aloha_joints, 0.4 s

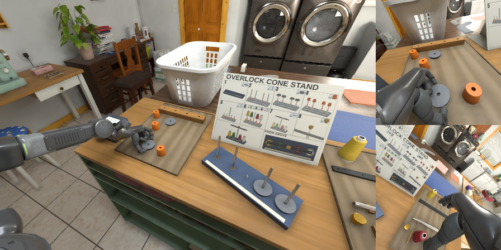R joints 109 66 -69 110 -99 92 -138, 468 -313 1115, 0 0 -100, 100 0 0, 96, tips 15 -12 123, 21 106 124, 4 106 125, -13 107 122, -28 104 102. L joints 62 83 -77 92 104 -26 15, 494 431 814, 8 -46 -88, -99 -17 0, 39, tips 16 -10 114, 15 -83 115, 6 -44 74, -10 -40 66, -22 -39 59. Torso joints 239. Base. Head 25 35. Camera 117 39 1338, 69 35 -63, 43 -90 -4
[1.078, 1.442, -1.348, 1.610, 1.816, -0.462, 0.268, 0.40, 0.016, -0.010, 0.114, 0.015, -0.083, 0.115, 0.006, -0.044, 0.074, -0.010, -0.040, 0.066, -0.022, -0.039, 0.059, 1.907, 1.158, -1.211, 1.918, -1.723, 1.612, -2.413, 1.00, 0.015, -0.012, 0.123, 0.021, 0.106, 0.124, 0.004, 0.106, 0.125, -0.013, 0.107, 0.122, -0.028, 0.104, 0.102, 0.239, 0.000, 0.000, 0.000, 0.442, 0.604]

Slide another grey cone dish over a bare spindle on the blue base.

[1.067, 1.435, -1.349, 1.604, 1.814, -0.453, 0.266, 0.36, 0.015, -0.013, 0.111, 0.015, -0.080, 0.111, 0.006, -0.044, 0.074, -0.010, -0.040, 0.066, -0.021, -0.039, 0.059, 1.904, 1.158, -1.212, 1.918, -1.725, 1.610, -2.412, 1.00, 0.015, -0.012, 0.123, 0.021, 0.106, 0.124, 0.004, 0.106, 0.125, -0.013, 0.107, 0.122, -0.028, 0.104, 0.102, 0.240, 0.000, 0.000, 0.000, 0.441, 0.604]
